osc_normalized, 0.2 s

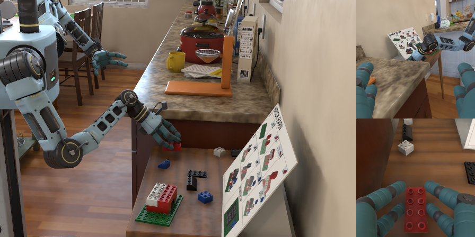R 533 -44 61, 76 -7 -64, -9 -100 0, 24, tips 18 -21 131, 19 20 131, -19 22 131, -19 -22 131. L 283 340 241, 42 -91 -7, -89 -40 -21, 112, tips 19 66 131, 19 -66 131, -19 -66 131, -19 66 131. Base. Camera 432 -1496 682, 7 94 -35, 100 -7 3

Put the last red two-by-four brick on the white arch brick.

[0.000, 0.002, 0.003, 0.000, 0.000, 0.000, 0.57, 0.000, 0.000, 0.000, 0.000, 0.000, 0.000, 0.000, -0.009, -0.003, 0.000, 0.010, -0.003, 0.000, 0.000, 0.000, 0.000, 0.000, 0.000, -1.00, 0.000, 0.000, 0.000, 0.000, 0.000, 0.000, 0.000, 0.000, 0.000, 0.000, 0.000, 0.000, 0.000, 0.000, 0.000]
